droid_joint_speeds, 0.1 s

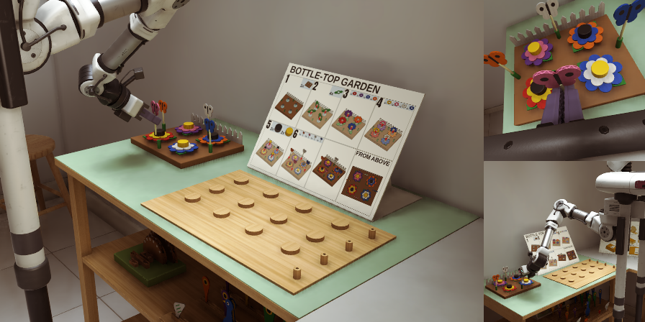R joints 15 107 -130 122 -142 81 -37, 730 162 106, 77 -18 -62, -27 -96 -7, 3. Torso joints 679. Base. Camera -360 -993 601, 73 57 -37, 61 -79 0

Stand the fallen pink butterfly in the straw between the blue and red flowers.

[0.02, -0.13, -0.03, -0.06, -0.17, 0.04, -0.27, 1.00, 0.017, 0.000, 0.000, 0.00]
